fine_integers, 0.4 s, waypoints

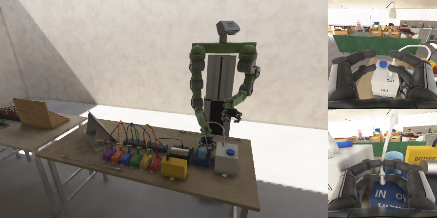R 630 -32 93, 99 14 -1, 14 -99 -2, 0, tips 19 -7 129, 18 7 130, -18 12 129, -18 -12 129. L 545 106 287, 100 7 -5, 7 -100 0, 26, tips 18 21 131, 18 -21 131, -18 -21 131, -18 21 131. Base. Camera 1729 27 827, -88 -29 -38, -30 95 -3
62957,-3206,9315,-21534,-1397,-21255,0,1891,-742,12877,1842,713,12982,-1842,1160,12901,-1842,-1217,12921,54456,10607,28692,-22426,-770,-21266,2624,1840,2118,13089,1842,-2105,13089,-1842,-2124,13109,-1842,2117,13086,0,0,0

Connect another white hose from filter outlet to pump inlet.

62837,-3194,7942,-21583,-1437,-21219,0,1863,881,11624,1842,-1959,10841,-1842,-1414,10961,-1842,1466,11015,54478,10608,28680,-22443,-770,-21249,2638,1839,2130,13089,1842,-2113,13081,-1842,-2132,13101,-1842,2126,13079,7,14,1
